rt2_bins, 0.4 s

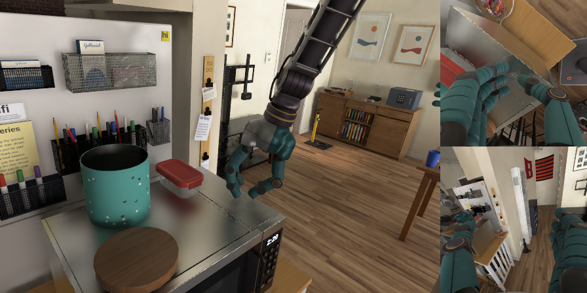R 607 -95 660, 38 92 -7, 90 -38 -19, 202, tips 0 -119 232, 37 116 235, 0 116 235, -37 116 235. L 302 642 375, 5 26 -96, -16 -95 -26, 28, tips 0 26 231, 37 -23 232, 0 -30 235, -37 -21 233. Camera -453 718 825, 92 2 -39, 5 -100 7

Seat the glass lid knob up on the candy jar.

0 128 128 128 128 128 128 0 128 128 128 128 128 128 128 128 128 128 128 128 128 128 128 128 128 128 239 128 128 128 128 128 128 128 128 128 128 128 128
